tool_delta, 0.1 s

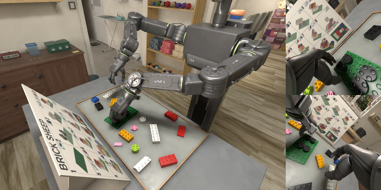R -130 396 674, 0 100 0, -78 0 -63, 40, tips 13 13 104, 20 66 106, 5 65 105, -9 34 56, -18 33 50. L -107 485 486, -1 100 0, 80 1 60, 40, tips 12 -13 104, 20 -66 105, 6 -66 105, -8 -35 51, -18 -34 47. Base. Camera 535, 1 59 81, 100 -1 0

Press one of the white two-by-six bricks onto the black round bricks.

R501500500500500500500t500499500m500500500r500500499l500500500 L443533488500500523504t501502500i500498500m500498500r500500502l500500501 B500500500
